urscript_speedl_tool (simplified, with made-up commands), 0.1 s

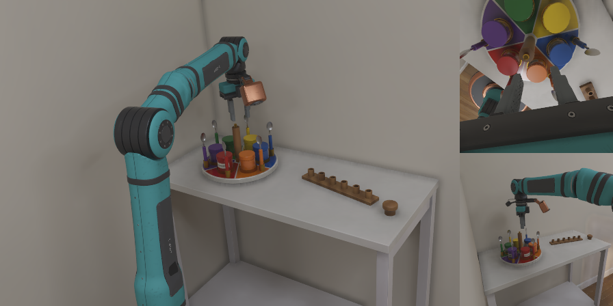R -33 632 1651, 0 100 0, 92 0 38, 42. Base. Camera 1690, -5 42 91, 99 11 0

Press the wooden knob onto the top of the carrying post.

speedl(in_tool([-0.214, 0.094, 0.046, 0.00, 0.00, 0.00]), a=5)
rq_move(157)
set_base([0.000, 0.000, 0.00])
